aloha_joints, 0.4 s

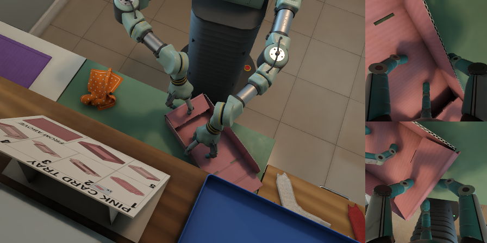R joints 93 25 -98 88 -114 81 -9, 584 -61 56, 18 21 -96, -62 -73 -28, 56, tips 0 -38 147, 31 17 146, -31 18 147. L joints 84 4 -85 35 -115 76 -32, 737 37 28, 31 -26 -92, 70 -59 40, 87, tips 0 55 147, 43 -25 147, -42 -24 147. Torso joints 252. Base. Camera 1122 55 1191, -38 -8 -92, -28 96 3
[1.467, 0.072, -1.478, 0.609, -2.004, 1.325, -0.553, 0.61, 0.000, 0.055, 0.147, 0.043, -0.025, 0.147, -0.042, -0.024, 0.147, 1.631, 0.433, -1.706, 1.539, -1.991, 1.407, -0.150, 0.40, 0.000, -0.038, 0.147, 0.031, 0.017, 0.146, -0.031, 0.018, 0.147, 0.252, 0.000, 0.000, 0.000]

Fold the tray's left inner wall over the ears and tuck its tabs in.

[1.464, 0.071, -1.478, 0.609, -2.007, 1.318, -0.549, 0.62, 0.000, 0.055, 0.147, 0.043, -0.025, 0.146, -0.044, -0.025, 0.147, 1.626, 0.452, -1.713, 1.569, -1.998, 1.406, -0.140, 0.30, 0.000, -0.033, 0.146, 0.031, 0.017, 0.146, -0.031, 0.018, 0.147, 0.252, 0.000, 0.000, 0.000]
